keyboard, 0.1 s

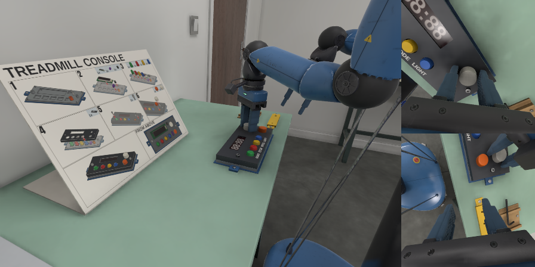R 309 231 742, -37 93 -2, -85 -33 42, 50. L 162 288 711, 0 100 0, -36 -1 93, 37. Base. Camera 328, 1 41 91, 100 -2 0

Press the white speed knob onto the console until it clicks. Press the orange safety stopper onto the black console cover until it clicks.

R> d1 f5 w1 z19
